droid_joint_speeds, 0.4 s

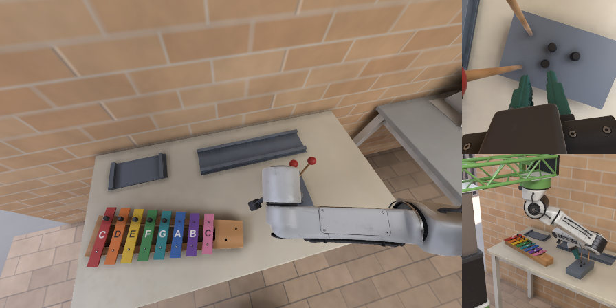R joints 50 61 -126 128 29 -102 137, 705 34 872, 27 -30 -91, -75 -66 0, 23. Torso joints 517. Base. Camera 509 198 1422, 51 3 -86, 5 -100 0

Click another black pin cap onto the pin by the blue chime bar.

[0.12, 0.06, -0.05, -0.02, -0.03, 0.09, -0.06, 0.76, 0.003, 0.000, 0.000, 0.000]
